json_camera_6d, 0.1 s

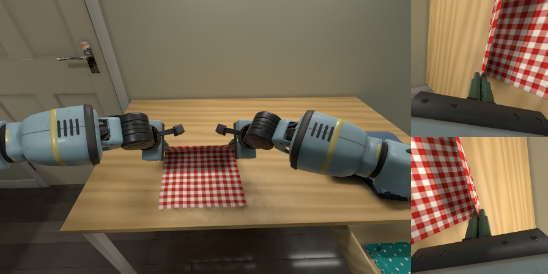R 93 28 642, -22 20 95, -2 -98 21, 2. L -138 32 628, 11 21 97, 2 98 -21, 2. Base. Head 5 40. Camera 1293, 0 -76 -65
{"right": {"position": [0.093, 0.028, 0.642], "rotation": [-0.975, -0.030, -0.220, -0.017, -0.978, 0.206], "gripper": 0.002}, "left": {"position": [-0.138, 0.032, 0.628], "rotation": [0.994, -0.048, -0.103, 0.025, 0.977, -0.214], "gripper": 0.002}, "base": [0.000, 0.000, 0.000], "head": [0.081, 0.702]}

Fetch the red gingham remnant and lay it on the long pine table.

{"right": {"position": [0.094, 0.048, 0.642], "rotation": [-0.975, -0.022, -0.221, -0.017, -0.985, 0.172], "gripper": 0.000}, "left": {"position": [-0.138, 0.055, 0.627], "rotation": [0.994, -0.045, -0.104, 0.025, 0.982, -0.188], "gripper": 0.000}, "base": [0.000, 0.000, 0.000], "head": [0.080, 0.700]}
